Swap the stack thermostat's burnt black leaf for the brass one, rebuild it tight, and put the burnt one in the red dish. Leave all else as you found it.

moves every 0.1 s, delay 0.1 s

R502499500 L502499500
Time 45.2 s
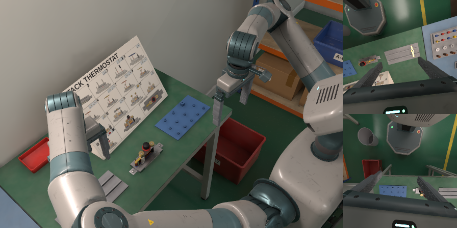C548 R546700427500600500428500431128e587652498 L436704375500600500428500431128e469633297

B501504500
B503514500
B507527500
B510540500
R496500497 B512551500
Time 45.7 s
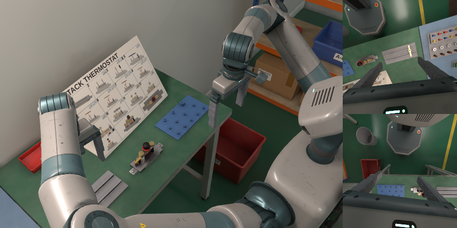C548 R540700424499600500428499431128e583652496 L430703372500600500428500431128e464633294

B514557500
L500499498 B515560501
B514559501
B513554500
B511546500
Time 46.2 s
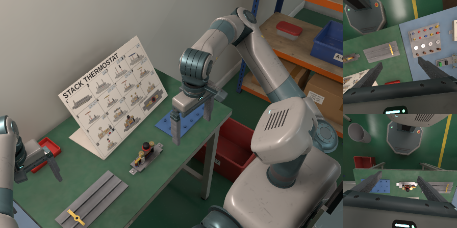C548 R508700405500600500428500431128e550652477 L399705353500600500428501431128e432633275

B509536500
B506524500
B503511500
hold
hold
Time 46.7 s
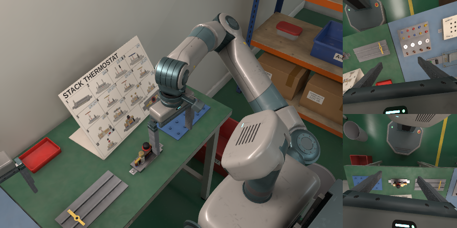C548 R499700400500600500428500431128e541652472 L389704348500600500428500431128e423632270

hold
hold
hold
hold
hold
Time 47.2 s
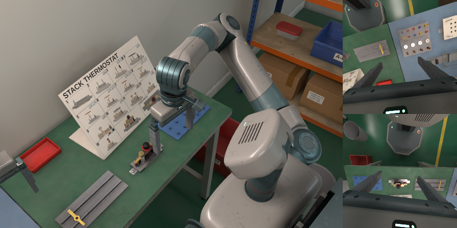C548 R499700400500600500428500431128e540652471 L389704348500600500428500431128e422633269

hold
hold
L501499498
L501498495
L501497491
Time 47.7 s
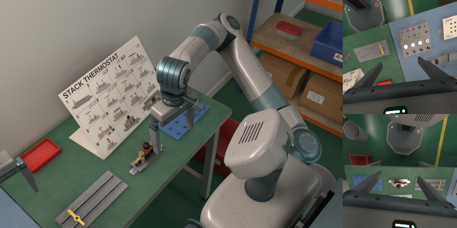C548 R499700400500600500428500431128e541652471 L389704348500600500428500431128e422633269

L501495488500499501500
L501494484e504501489
L502494480e506500486
L502494477e507502483
L503494474500499501500e507504480
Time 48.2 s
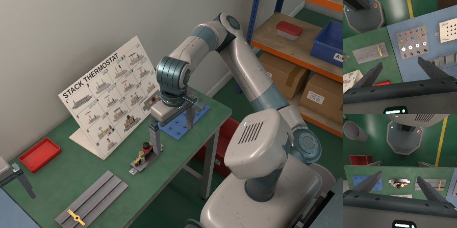C548 R499700400500600500428500431128e541652471 L389702340499600500429500430128e425634262

L503494472e508506478
L504494470e509507476
L506496468e509509475
L507497467e509511473
L508499467e509514472
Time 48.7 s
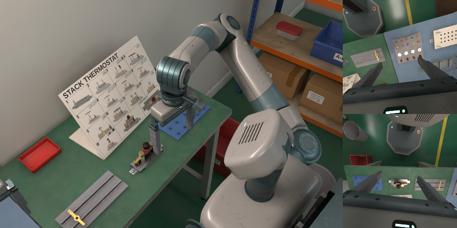C548 R499700400500600500428500431128e541652471 L391701327498600501429499429128e429638250

L509500467500500499500e509516472
L511502468500501499500e508519472
L512504469500502499500e508521473
L513506472501503499500e507523474
L513508474501503499500
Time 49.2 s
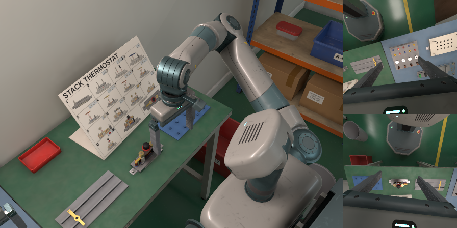C548 R499700400500600500428500431128e541652471 L395702313500600502428501431128e434647237

L513509477501504499500
L514510480500504499500
L514511483500505498500
L514511486500506499500e499529487
L514511489501507499500e497531489
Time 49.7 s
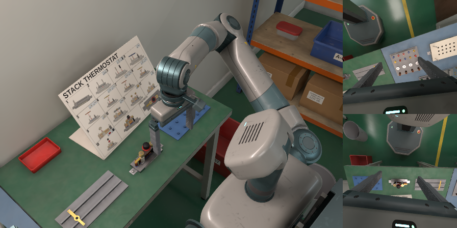C548 R499700400500600500428500431128e541652471 L400707305501600504424503435128e435657229

L514511492501508500500e496531491
L513511495501508500500e495529494
L512510497500508500500e493528497
L511509499500508500500e491527500
L510508501500508501500e490526502
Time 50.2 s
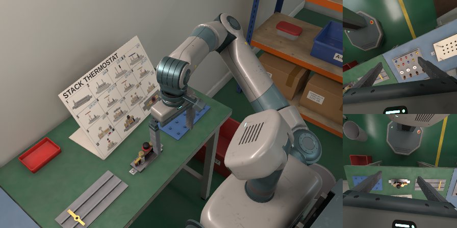C548 R499700400500600500428500431128e541652471 L405712302502600505416504446128e434672224

L509507502500508501500e490524503
L509506503500508502500e490521505
L508505504499508502500e489520506
L507504504499507502500e489518507
L506503504499507502500e490515507
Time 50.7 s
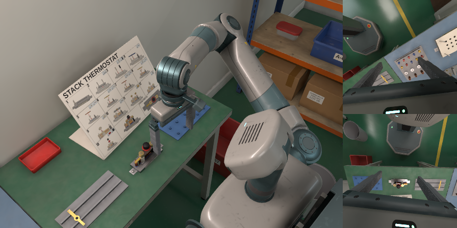C548 R499700400500600500428500431128e541652471 L408715304500600505410502456128e430681226

L505502504500506502500e491514507
L505501504500505502500
L504500504500504501500
L503500503500504501500
L503500502500503501500
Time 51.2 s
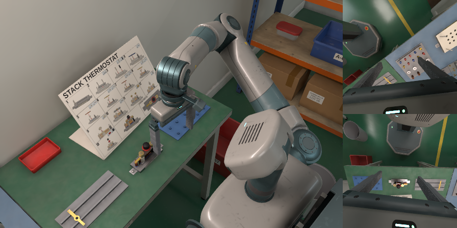C548 R499700400500600500428500431128e541652471 L410716306498600505407500463128e427685228

L503499502500502501500
hold
hold
L501499500
hold
hold
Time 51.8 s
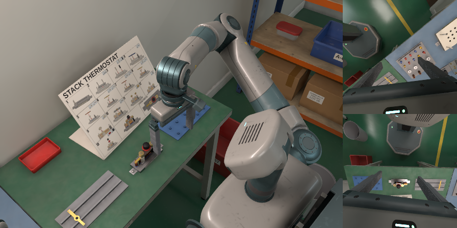C548 R499700400500600500428500431128e541652471 L410717306497600505406499465128e427686228

hold
hold
L503498500
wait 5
L502500502500501500500
L503501506501502499500
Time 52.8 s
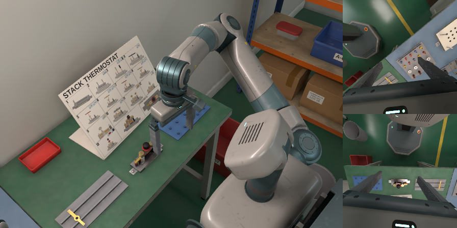C548 R499700400500600500428500431128e541652471 L410716306497600505406499465128e427686228

L504503510502503498500
L504505514502505498500
L505506518502506498500
L506507522503507498500
L508507526503508497500e485514518
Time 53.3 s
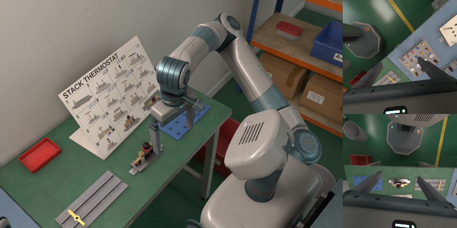C548 R499700400500600500428500431128e541652471 L411719312500600507404502471128e422690233

Re499499500 L510507529504510497500e484510520
Re499499499 L511506532503511497500e482507523
L513505534503512497500e482506527
Re500502500 L514503537503513498500e479503530
L515501538502513498500e480500533
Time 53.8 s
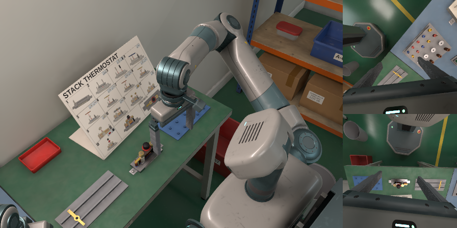C548 R499700400500600500428500431128e541651471 L415722325507599511401508487128e414693243

Re500501500 L516500537502513499500e481495533
L517498535501514500500e482492533
L518497533500514501500e484486532
L518495531500513501500e485484535
L517495529499512502500e487481534
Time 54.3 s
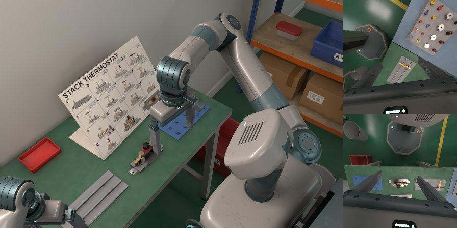C548 R499700400500600500428500431128e541651471 L421722339510599511401509506128e407691255

L516494526498512503500e489477532
L515494523498511503500e492475530
L514493520498510504500e494475526
L512494517498509504500e496476523
L511494514497508504500e498474523
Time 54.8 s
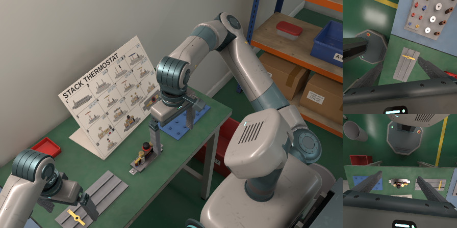C548 R499700400500600500428500431128e541651471 L428720352507600506403505524128e402678271

L509494511497507504500e499476520
L508495509497506504500e500478517
L506495507498504503500e501482513
L505496505498503503500e501485510
L503496503499502502500e502488507
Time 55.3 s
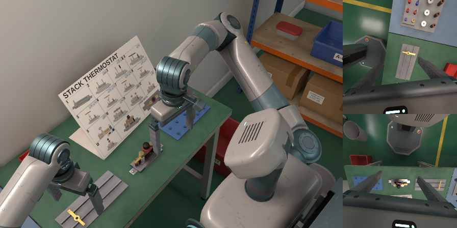C548 R499700400500600500428500431128e541651471 L431718356501600501406501533128e402669278

L503497502499502501500
hold
hold
hold
R497504503500512500495
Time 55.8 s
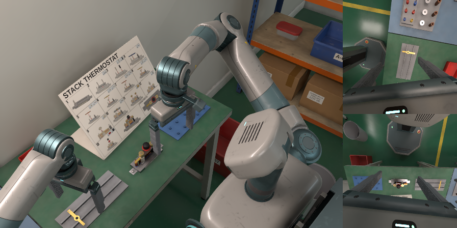C548 R499700400500600500428500431128e541651471 L431717357500600500406500535128e402667279

R494509507500526500488
R490514511500545500500
R489516512500559500493
R488516512500567500500e513485499
R488516512501570501493e513482497
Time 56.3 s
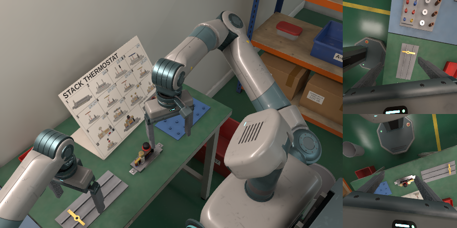C548 R496704403501600500405501470109e543650472 L431717357500600500406500535128e402667279

R487516513501571501500e512483496
R487516513501571501494e510484495
R487516513500571501500e508485494
R488516513500571501493e506484493
R488516513500571501500e504485492
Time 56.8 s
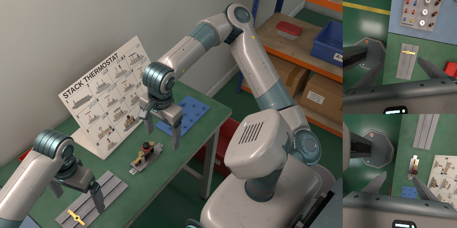C548 R489712409500600500428500570096e548642469 L431717357500600500406500535128e402667279

R488516513500571500493e502484490
R488516512500571500500
R488516513501572500494
R488516513501572501500
R488517513501571501493
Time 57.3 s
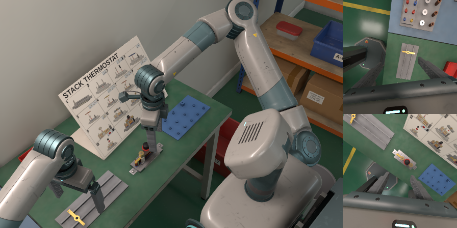C548 R483719414501600500529500596076e549634465 L431717357500600500406500535128e402667279

R487516512501571501500e493483482
R487516512501571500494e491482479
R488516512501571500500e489482477
R489518512500569500497e488485478
R492520510500559500500e487489481
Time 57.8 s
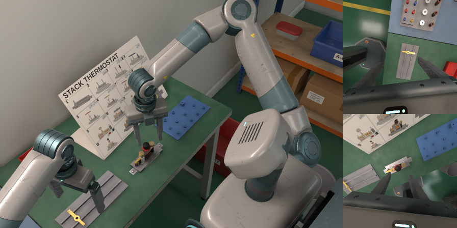C548 R477727420501600500598499519063e546627457 L431717357500600500406500535128e402667279

R494521507501546501500e486495485
R497519504501527501500e487500492
R499516502
R501511501500503500500
R501508500
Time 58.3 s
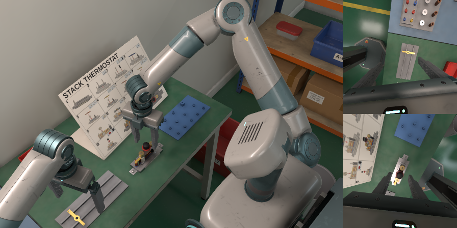C548 R474736423500600500590500457060e541624451 L431717357500600500406500535128e402667279

hold
hold
R502500500
R502500500
hold
hold
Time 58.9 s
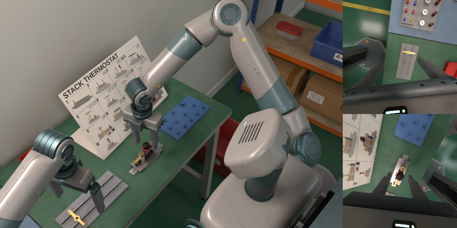C548 R474738423500600500590500457060e540625451 L431717357500600500406500535128e402667279

hold
hold
R502498499
hold
hold
R502499500
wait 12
R501500500500506500491
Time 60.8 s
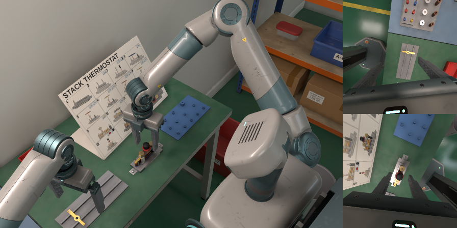C548 R474738423500600500590500457060e540625451 L431717357500600500406500535128e402667279

R501501500500513500481
R501502500500518500500
R501502500500519501491
R500502500500519501500
R501502500500514500468
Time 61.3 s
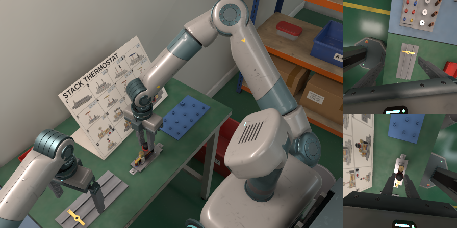C548 R474739423500600500580500439032e539623448 L431717357500600500406500535128e402667279

R501501500500488500500
R501501499500458500500
R501501500500437500500
R501501499500429500500
R502501499499427500500
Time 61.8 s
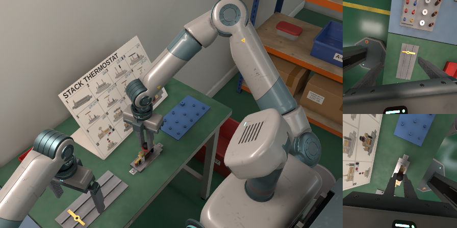C548 R474739423500600500597500477023e540629455 L431717357500600500406500535128e402667279

R502501499499426500500
R502501500499427500500e501531525
R502501500499427500500
R502501500499427500500
R502501500500426500500e499529518
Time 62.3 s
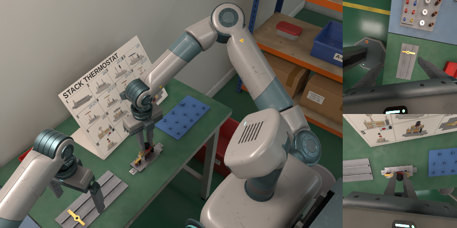C548 R474739423500600500565500576023e541641466 L431717357500600500406500535128e402667279

R502501500500426500500
R502501500500427500500
R502501500499427500500e499526513
R502501500499427500500
R502501501500427500500
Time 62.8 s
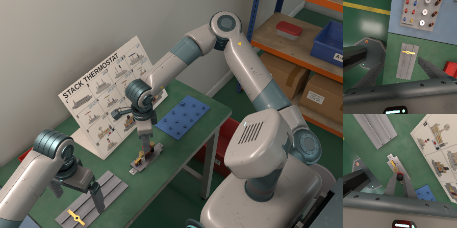C548 R474739422500600500461500592023e541652471 L431717357500600500406500535128e402667279

R502501501500427500500e497523509
R502501501500427500500
R502501501500427500500
R502501501500427500500e497521507
R501501501500426500500
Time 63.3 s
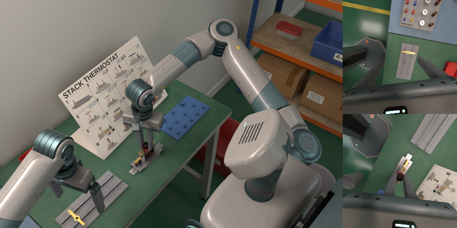C548 R474739422500600500400500507023e540661475 L431717357500600500406500535128e402667279

R501501501500426500500
R501501501500427500500e497518504
R501501501500428500500
R501501501500429500500
R501501501500430501500e498517504
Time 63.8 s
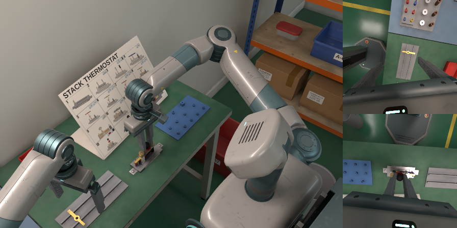C548 R474739422500600500439500421023e539667477 L431717357500600500406500535128e402667279

R501501500500432501500
R501501500500449500500
R501501500500473500510
R501501500500508500509
R501500500500539500500e502492499
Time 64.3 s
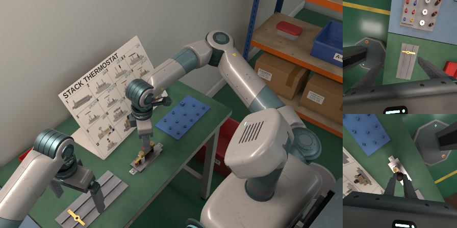C548 R474739423500600500520500402031e538672478 L431717357500600500406500535128e402667279

R501499500500559500500
R501498500500567500500
R501499500501569500500
R501499500500570500500e502484496
R502499500500571500500
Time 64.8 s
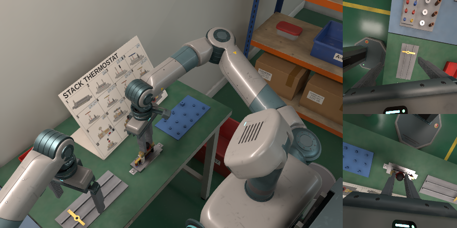C548 R474739422500600500436500423032e539666476 L431717357500600500406500535128e402667279

R502499500500572501500
R502499500501573500500
R501499500500573500500e501483494
R501499500500572500500
R501499500500572500500
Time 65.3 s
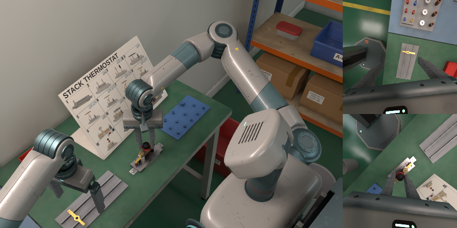C548 R474739423500600500403500522032e540658474 L431717357500600500406500535128e402667279

R501499500500572500500e501481492
R501499500500572500500
R501499500501572500500
R502499500501572500500e500478489
R502499500501573500500
